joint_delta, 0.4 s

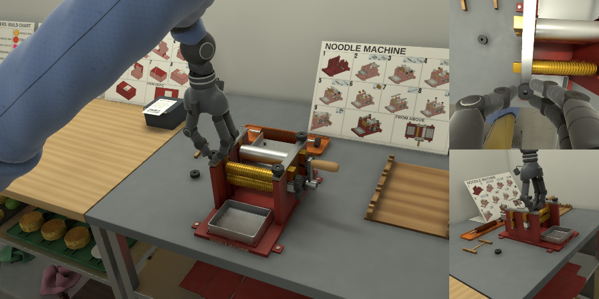R joints 12 127 -25 127 -59 22 -116, 433 -645 186, 0 0 -100, -55 -83 0, 17, tips 0 -21 176, 15 18 177, -15 19 177. Torso joints 661. Base. Camera -506 -666 760, 85 -1 -52, -7 -99 -11

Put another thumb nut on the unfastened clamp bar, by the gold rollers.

R521472508497460492946485t500511496i500495498m500491496 B500500500
